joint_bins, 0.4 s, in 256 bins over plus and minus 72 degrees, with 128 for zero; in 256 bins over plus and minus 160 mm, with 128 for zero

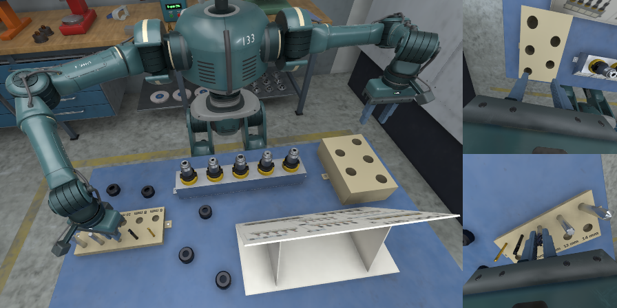R joints 98 60 -116 89 -86 70 -137, 480 -379 65, 0 -1 -100, -27 -96 0, 12. L joints 101 91 -84 123 100 -105 29, 316 397 237, 0 0 -100, -8 -100 0, 46. Torso joints 425. Base. Camera 760 -64 690, -64 6 -77, 13 99 -3

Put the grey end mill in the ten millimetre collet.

129 128 128 128 128 129 128 0 128 128 128 128 128 128 128 106 128 128 128 128
